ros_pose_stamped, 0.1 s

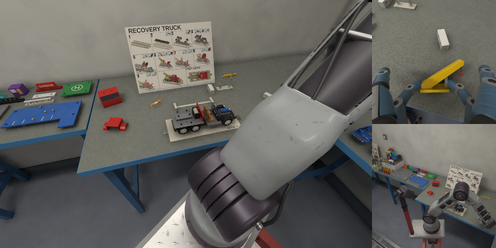R 333 -534 832, 58 -18 -79, -28 -96 0, 126, tips 18 -91 138, 18 92 137, -18 35 147, -18 -33 147. Base. Camera 299 134 1271, 48 -48 -73, -71 -70 0
pose: {position: {x: 0.3333, y: -0.5339, z: 0.8319}, orientation: {x: 0.937, y: -0.135, z: 0.319, w: 0.049}}
gripper: {position: 0.1261}
thumb: {thumb_x: 0.0184, thumb_y: -0.0914, thumb_z: 0.1380}
index: {index_x: 0.0184, index_y: 0.0922, index_z: 0.1372}
middle: {middle_x: -0.0184, middle_y: 0.0347, middle_z: 0.1471}
ring: {ring_x: -0.0184, ring_y: -0.0331, ring_z: 0.1472}
base: {forward: 0.0000, left: 0.0000, turn_left: 0.000}

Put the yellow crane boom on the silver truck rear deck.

pose: {position: {x: 0.3269, y: -0.5328, z: 0.8328}, orientation: {x: 0.908, y: -0.130, z: 0.394, w: 0.060}}
thumb: {thumb_x: 0.0184, thumb_y: -0.0919, thumb_z: 0.1376}
index: {index_x: 0.0184, index_y: 0.0918, index_z: 0.1374}
middle: {middle_x: -0.0184, middle_y: 0.0275, middle_z: 0.1460}
ring: {ring_x: -0.0184, ring_y: -0.0251, ring_z: 0.1457}
base: {forward: 0.0000, left: 0.0002, turn_left: 0.000}
